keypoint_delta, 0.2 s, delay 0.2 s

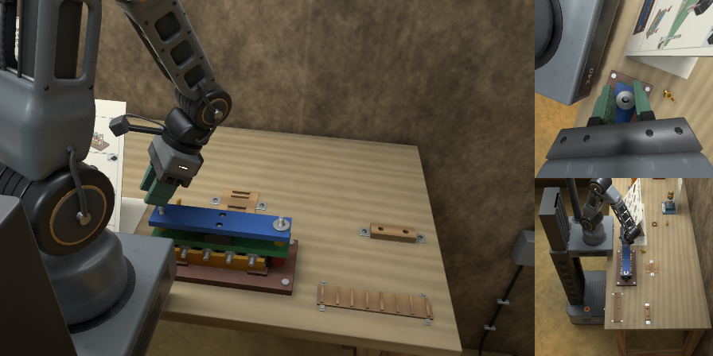R -178 517 640, -47 86 -19, -38 -1 92, 29. Base. Camera 1522, 2 60 80, 100 -3 0

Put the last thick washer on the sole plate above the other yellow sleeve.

R501504500495500510503501492 B500500500
